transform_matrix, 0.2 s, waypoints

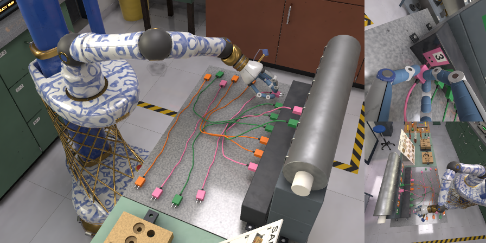R 532 515 853, 76 35 -55, 60 -71 37, 12, tips 0 -19 145, 3 2 139, -15 11 145. Base. Camera 1103 -331 1754, -55 40 -73, 64 77 -6
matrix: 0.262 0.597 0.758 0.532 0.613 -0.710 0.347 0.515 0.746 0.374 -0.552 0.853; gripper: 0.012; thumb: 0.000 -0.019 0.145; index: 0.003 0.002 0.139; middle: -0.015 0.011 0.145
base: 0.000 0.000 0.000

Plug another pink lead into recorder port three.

matrix: 0.257 0.602 0.756 0.533 0.614 -0.706 0.354 0.516 0.747 0.373 -0.551 0.854; gripper: 0.003; thumb: 0.000 -0.013 0.142; index: 0.011 0.007 0.142; middle: -0.013 0.001 0.142
